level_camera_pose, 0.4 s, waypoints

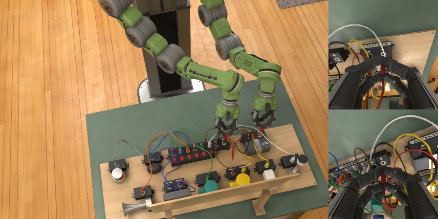R 151 1366 661, -6 94 -33, 99 0 -15, 0, tips 18 -3 145, 18 6 145, -18 8 146, -18 -7 147. L 305 1364 693, 0 95 -31, 100 0 2, 0, tips 18 2 146, 18 -7 146, -18 -8 146, -18 7 147. Base. Camera 1496, -7 87 49, 100 8 0
R538842415494594467599500485000t500500500i500500500m500500500r500500500 L576841423500595469600500502000t500500500i500500500m500500500r500500500 B500500500

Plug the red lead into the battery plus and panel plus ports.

R538847416495594467599500484000t500531478i500458465m500454462r500546461 L574847423501595470600500502000t500468476i500546462m500545463r500454462
